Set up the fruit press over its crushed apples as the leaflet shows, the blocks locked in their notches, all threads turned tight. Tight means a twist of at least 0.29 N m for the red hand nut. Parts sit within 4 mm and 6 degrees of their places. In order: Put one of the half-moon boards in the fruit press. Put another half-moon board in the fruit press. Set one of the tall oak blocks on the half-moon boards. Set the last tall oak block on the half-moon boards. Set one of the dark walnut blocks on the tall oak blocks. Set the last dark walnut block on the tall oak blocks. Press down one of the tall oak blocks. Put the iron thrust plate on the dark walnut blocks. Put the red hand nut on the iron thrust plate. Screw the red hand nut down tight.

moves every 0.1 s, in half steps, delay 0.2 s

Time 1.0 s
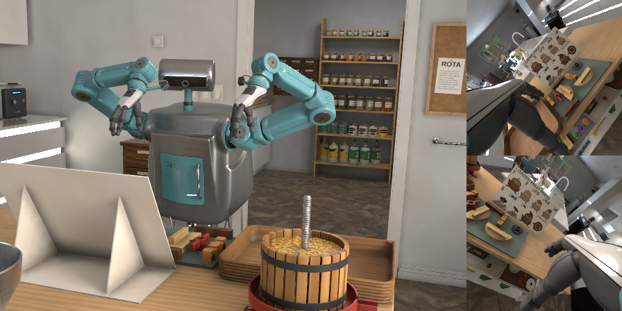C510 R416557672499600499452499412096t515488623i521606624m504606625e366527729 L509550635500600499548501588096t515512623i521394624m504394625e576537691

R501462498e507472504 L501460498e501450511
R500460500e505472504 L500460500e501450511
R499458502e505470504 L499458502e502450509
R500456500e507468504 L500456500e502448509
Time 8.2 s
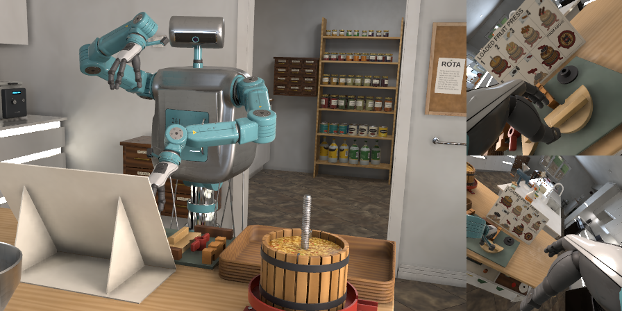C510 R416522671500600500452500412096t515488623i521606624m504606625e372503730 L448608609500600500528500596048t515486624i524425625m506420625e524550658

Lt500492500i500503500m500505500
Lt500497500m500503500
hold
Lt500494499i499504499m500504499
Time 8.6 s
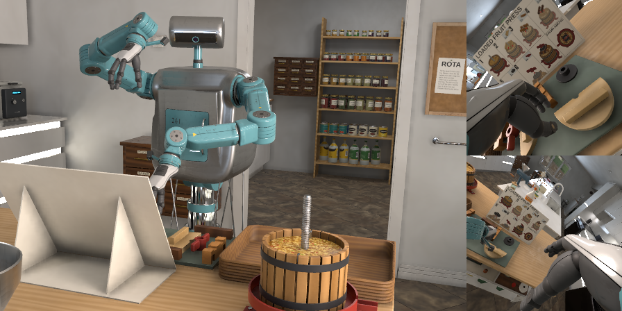C510 R416522671500600500452499412096t515488623i521606624m504606625e372503730 L448609609500600500528500596029t515475625i524432625m506431625e524551658

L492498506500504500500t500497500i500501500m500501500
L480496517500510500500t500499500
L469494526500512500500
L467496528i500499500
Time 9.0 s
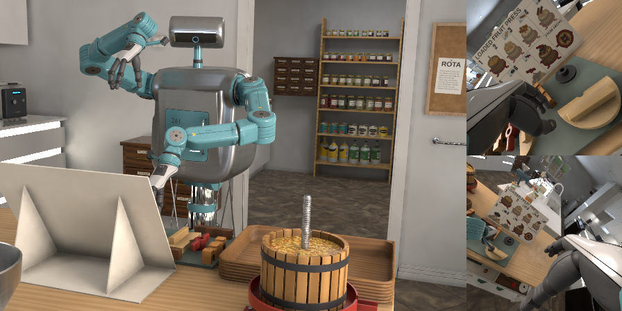C510 R416522671500600500452500412096t515488623i521606624m504606625e372503730 L447609610500600500530500595023t515472624i524434625m506434625e524551658

L470500524t500501500e477496499
L478506516
L489506509
hold
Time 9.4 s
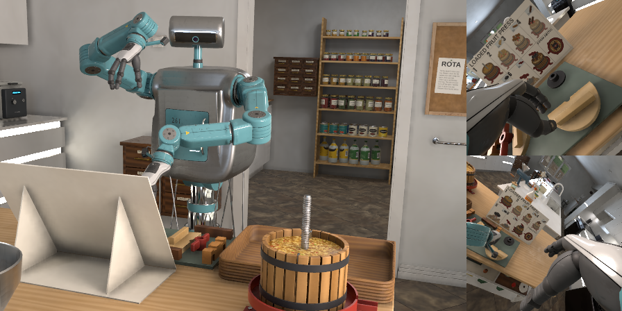C510 R416522671500600500452499412096t515488623i521606624m504606625e372503730 L440608615500600500534500594025t515473624i524433625m506433625e520551658

hold
L499502502
L494508505501504498500
L489518507501508498500
L489526507500508500500
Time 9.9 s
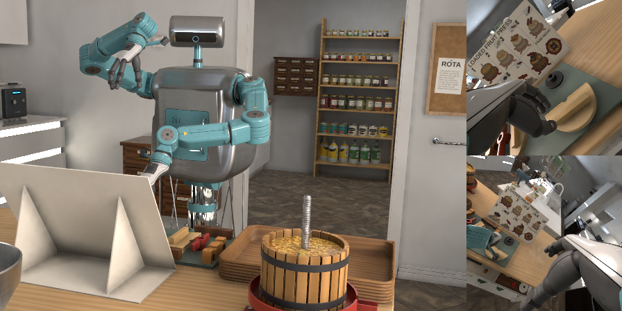C510 R416522671500600500452500412096t515488623i521606624m504606625e372503730 L440609616500600500534500594025t515474624i524433625m506433625e519551659

L492532506
L497528503
L500522500
hold
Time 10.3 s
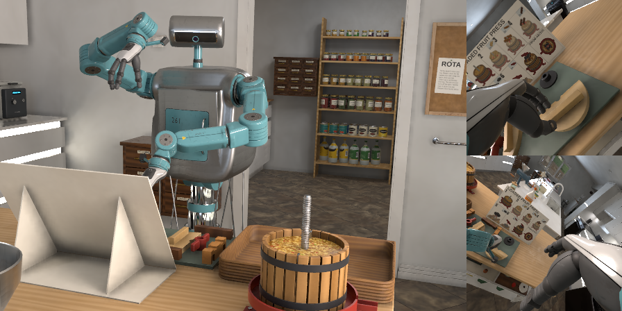C510 R416522671500600500452500412096t515488623i521606624m504606625e372503730 L438614618500600500538500592025t515474624i524433625m506433625e517553659

L500504500
hold
Lt500495500i500505500m500505500
hold
Lt500495500i500505500m501505500
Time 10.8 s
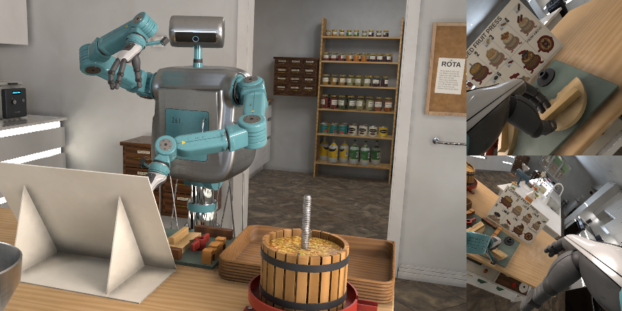C510 R416522671500600500452499412096t515488623i521606624m504606625e372503730 L438617618500600500538500593025t515474624i524433625m506433625e517555660

Lt500496500i500505500m501505500
Lt500496500i500505500m500505500
Lt500496500i500505500m500506500
Lt500499500i500501500m500501500
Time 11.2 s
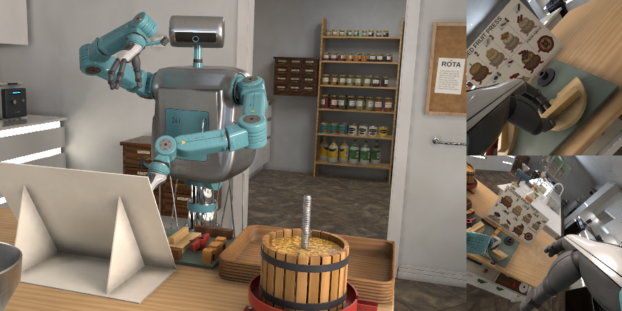C510 R416522671500600500452500412096t515488623i521606624m504606625e372503730 L438617618500600500538500593014t515468624i524439625m507439626e517555660

Lt501491497i499504498m500504497
Lt502482494i498507497m499508496
Lt502478491i498510496m499510495
L500500500
Lt502479492i498511496m499511495
L500496500
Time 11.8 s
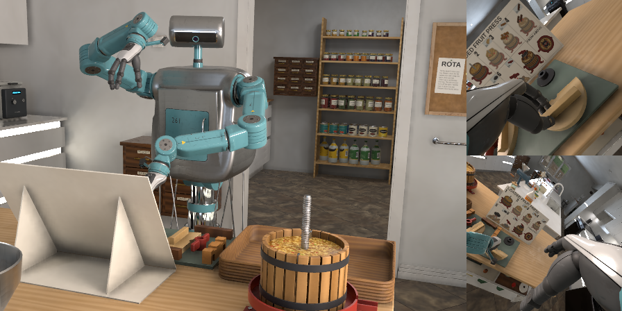C510 R416522671500600500452500412096t515488623i521606624m504606625e372503730 L438617618500600500538500593009t515466624i523442625m507442625e517555660

L500488500
L500476500
L500462500
L500448500
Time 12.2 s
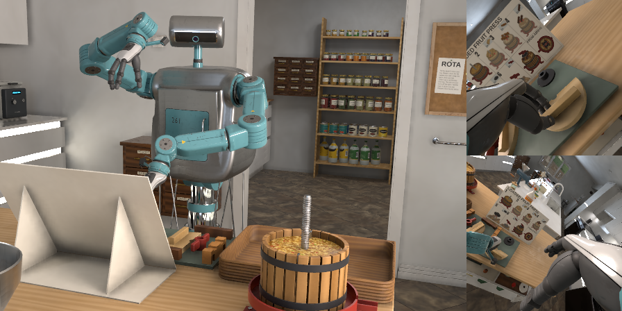C510 R416522671500600500452500412096t515488623i521606624m504606625e372503730 L438616618500600500538500592008t515465624i523442625m506442625e517555660

L501438498
L500434500
L498430499e503464489
L500446500
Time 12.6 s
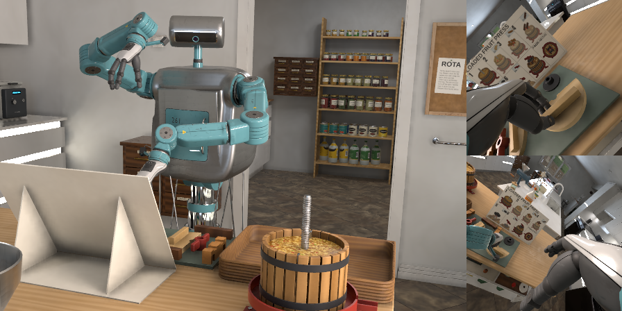C510 R416522671500600500452500412096t515488623i521606624m504606625e372503730 L438606618500600500538500593008t515465624i523442625m506442625e518551658

L500472500
hold
hold
hold
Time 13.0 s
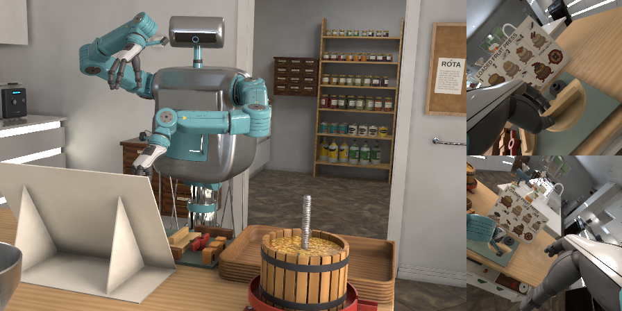C510 R416522671500600500452500412096t515488623i521606624m504606625e372503730 L438595618500600500538500593008t515465624i523442625m506442625e519545657

B500502499
B499506495
B498513488
B498521482
B497528477
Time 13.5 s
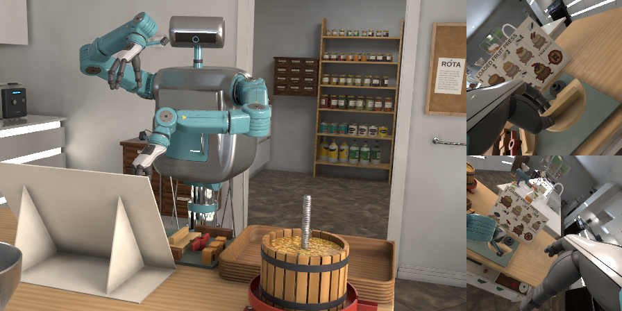C510 R416522671500600500451500413096t515488623i521606624m504606625e373503730 L437595617500600500539500592008t515465624i523442625m506442625e519545656

B496534471
Lt501479492 B496540466
B496546461
B496551456
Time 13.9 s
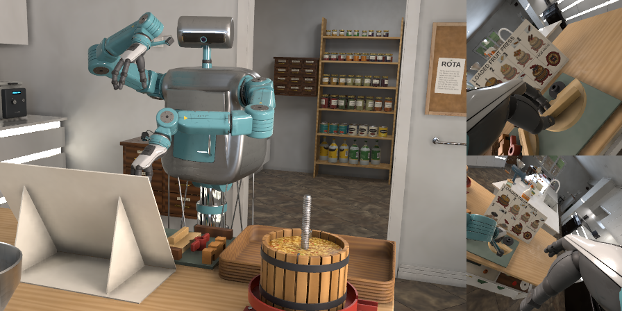C510 R419522671500600500446500416096t515488623i521606624m504606625e381503733 L438595616500600500544500590008t515465624i523442625m506442625e522545648

B495556452
B495560449
B495563446
B495566444
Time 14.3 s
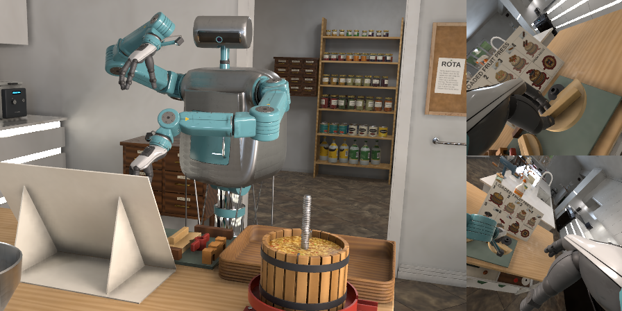C510 R427522669500600499435499424096t515488623i521606624m504606625e397503736 L438595612500600500556500583008t515465624i523442625m506442625e525545633

B495569442
B495570441
B495570440
B495570440
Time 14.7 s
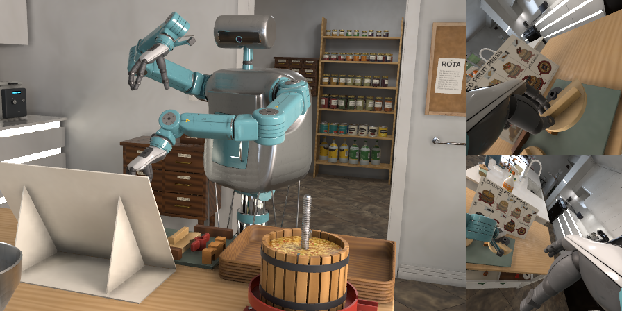C510 R437522665500600499423499437096t515488623i521606624m504606625e418503736 L437595607500600500570500572008t515465624i523442625m506442625e527545613

B494570440
B494569441
B495567443
B495564446
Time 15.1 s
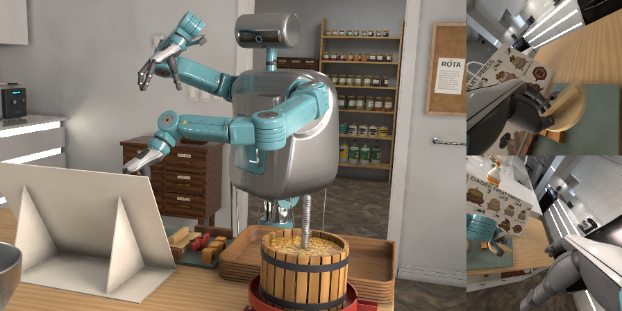C510 R446522659500600500412499452096t515488623i521606624m504606625e440503733 L435595602500600500582500558008t515465624i523442625m506442625e525545592

B495560449
B496555453
B496551456
B496546461
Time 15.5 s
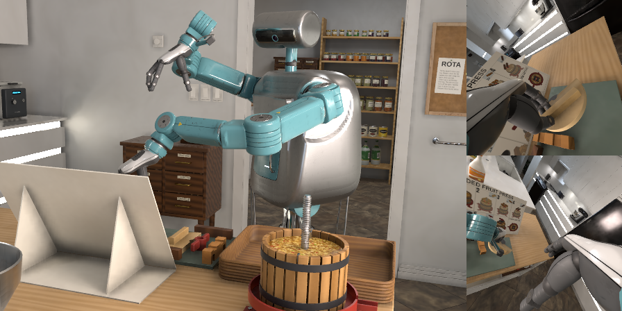C510 R453522652500600500405499467096t515488623i521606624m504606625e460503726 L433595598500600500590500543008t515465624i523442625m506442625e520545573

B496540466
B496534471
B497528476
B498521482
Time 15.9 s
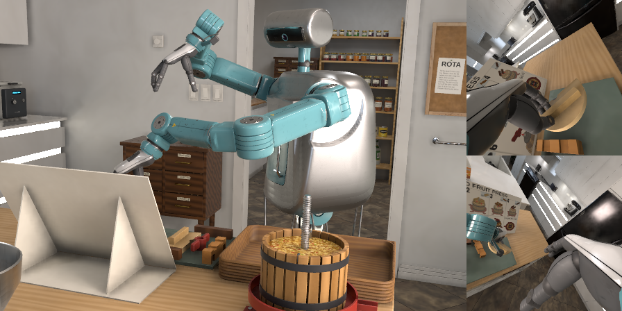C510 R457522646499600500402499479096t515488623i521606624m504606625e473503719 L431595595500600500595500532008t515465624i523442625m506442625e514545559

B498514488
B499507494
hold
hold
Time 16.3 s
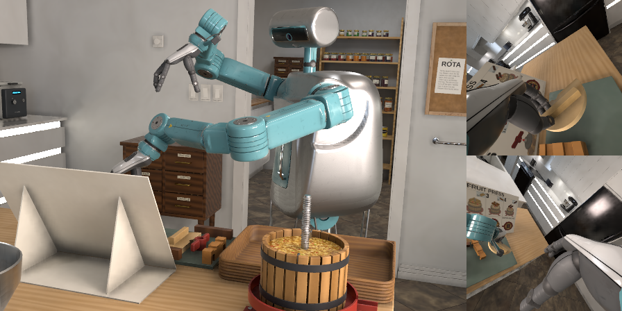C510 R459522644500600500401500485096t515488623i521606624m504606625e479503715 L430596594500600500597500526008t515465624i523442625m506442625e510545553

hold
hold
L503498497t500479492i499510496
L512490489
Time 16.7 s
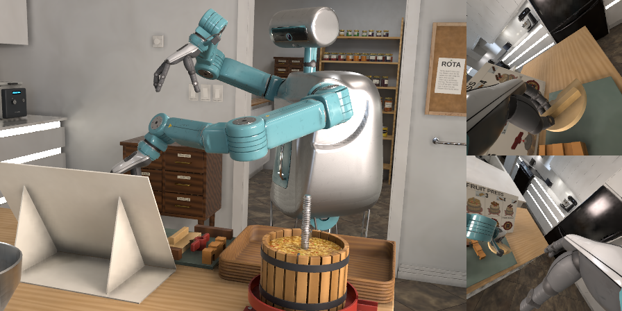C510 R459522644500600500401500485096t515488623i521606624m504606625e479503715 L430595594500600500597500526008t515465624i523442625m506442625e510545553

L523482478
L539474462500502500500
L551470449500506500500
L563466435499508502500
